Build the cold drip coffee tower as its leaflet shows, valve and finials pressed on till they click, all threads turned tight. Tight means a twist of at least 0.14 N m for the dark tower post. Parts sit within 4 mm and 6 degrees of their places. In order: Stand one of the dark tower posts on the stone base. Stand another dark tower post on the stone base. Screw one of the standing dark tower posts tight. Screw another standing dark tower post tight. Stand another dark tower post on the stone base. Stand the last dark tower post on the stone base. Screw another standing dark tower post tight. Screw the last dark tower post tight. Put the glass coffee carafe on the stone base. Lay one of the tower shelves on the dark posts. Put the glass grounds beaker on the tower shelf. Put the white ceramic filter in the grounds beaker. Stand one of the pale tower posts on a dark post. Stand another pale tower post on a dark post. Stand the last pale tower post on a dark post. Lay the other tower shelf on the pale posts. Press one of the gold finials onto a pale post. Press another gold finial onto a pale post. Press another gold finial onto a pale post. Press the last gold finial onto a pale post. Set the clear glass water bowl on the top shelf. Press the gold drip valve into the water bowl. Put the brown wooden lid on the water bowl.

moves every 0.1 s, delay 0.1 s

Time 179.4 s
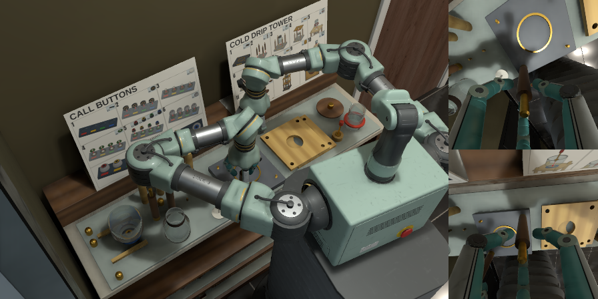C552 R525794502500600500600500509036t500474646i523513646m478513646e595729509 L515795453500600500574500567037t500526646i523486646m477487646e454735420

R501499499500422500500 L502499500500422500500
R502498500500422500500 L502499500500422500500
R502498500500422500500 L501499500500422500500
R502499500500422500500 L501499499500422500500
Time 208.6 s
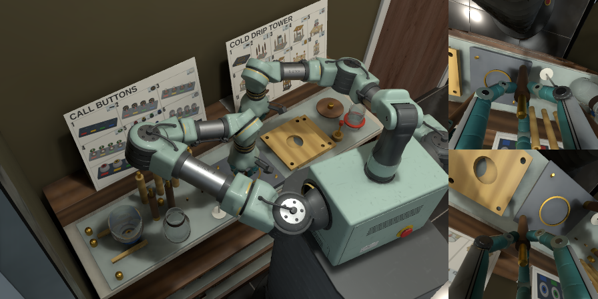C552 R525795502500600500419500441017t500484645i514506645m485511646e595745508 L515796453501600501480501402018t500516646i514488646m486493646e456718421

R501496501500507500500t502527483m525465471 L502498499500507501500t498472482i475535470
Rt502527483i462495473 Lt498472482
Rt502527482i465491474 Lt498472482
R502497499500502500500t501529482i494484494m526472473 Lt500478486i473496487m529522474
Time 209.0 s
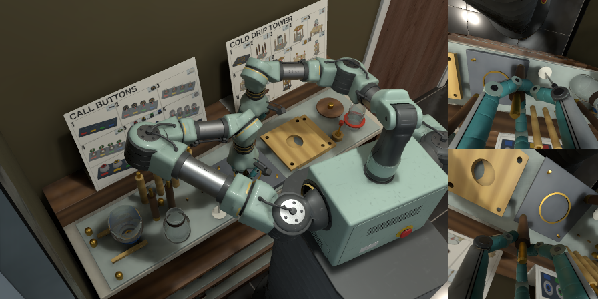C552 R525795503500600500416501446014t500487644i485510629m490491638e595746508 L514796452500600500475500403009t500504640i511518634m498489641e456718421

Rt500524485i504484501m527502486 Lt500487492i475491492m520522480
Rt500523486m527504487 Lt500488493i476490493m519521481
Ri502487499m525501486 Lt500491494i481494494m516513487
R501499495t500513492i507491503m518503491 Lt500496496i494499497m506504496
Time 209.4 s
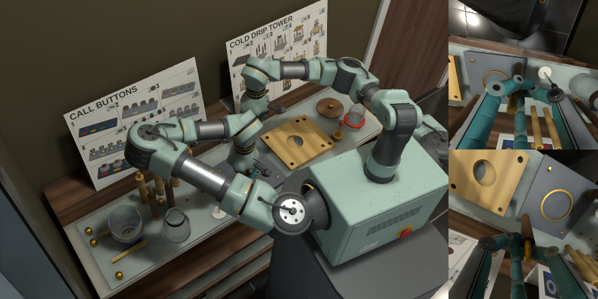C552 R525794503500600501415501448013t500488645i484507630m491489639e595745508 L515796452499600500473500404006t500503641i512518636m497492642e456717421

Rt500497500i522499512m502512502 L505497505501499499500t500500499i499500498m500497500
Rt500485503i535507516m488520507 Lt500502500i500499498m499497500
Rt500485502i539509516m486521508 Lt500502499i501499499m498497500
Rt500488500i542510514 Lt500504499i503498499m498497499
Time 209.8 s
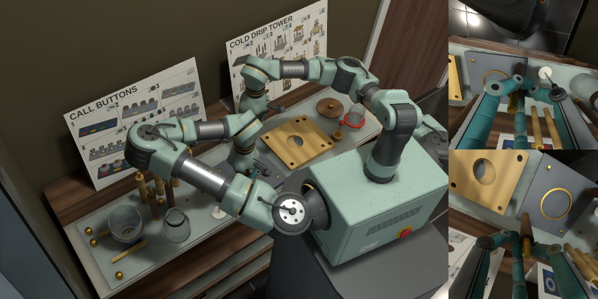C552 R524793503500600501415500448016t500480647i492510634m485499643e595745508 L515796452500600500473500404009t500505641i513517636m495490642e456717421

Rt500496499i545510514m495509502 Lt500516503i510485506m487496502
Rt500500499i550511514 Lt500521505i513475510m486497504
Ri554511514 Lt500520505i513467511m487499504
Rt500501500i558511512 Lt500508503i509466509
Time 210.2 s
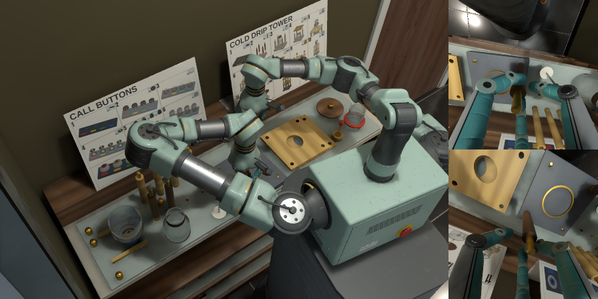C552 R524793505499600502414500448028t500473646i498513636m477512647e595744508 L516796453500600500473500404032t500523645i526508641m484486645e457717421

R506498488i562511511 L500492500t500500501i502475504m496501501
R506485487498498498500i564511510 L501479497i497494500
R510469488i563508509 L501460497500499500500t500498500i493506499
R513449498i500495500 L501443499500498500500i493509499
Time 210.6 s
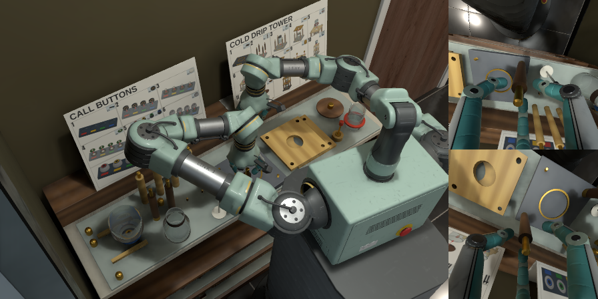C552 R525791502500600500415500448056t500473646i551522649m477513647e595744508 L515793453500600501474501403042t500527646i529479648m478487646e456716421

R526446502i470491499 L491440500500488500500
R545458505i465491499 L476447498499471500500
R562475506i478495498e553491521 L461464495499453500500e488491454
R573487506e565502522 L452481493499442500500e485504452
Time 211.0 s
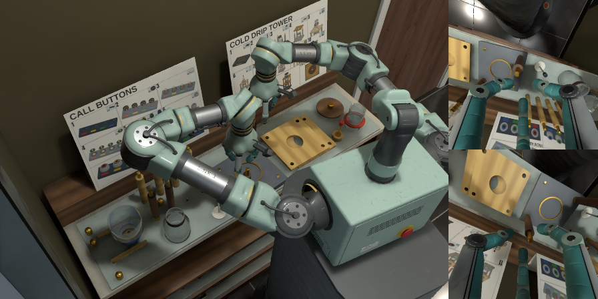C552 R534776503500600500415500447041t500474646i529515648m477513647e600733511 L511775453500600501491501400036t500526646i523486647m478487646e456707413

R578494506 L448495492500436500500e485513453
R580497506i498499499 L446502492500434500500
R580499506 L445505492500433500500
R580499506 L445506493500433500500
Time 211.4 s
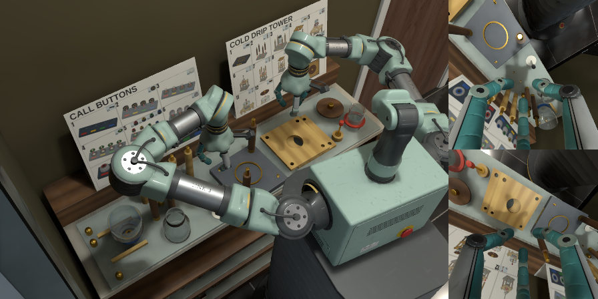C552 R558774505500600500415500447037t500474646i523513647m477513647e622734517 L494773451501600501557500418036t500526646i523487647m478487646e451710397

R575499506 L445506493499433501500
R566499505 L445506492499434501500
R549499504 L445506492499434501500
R530499502 L445508492500434501500
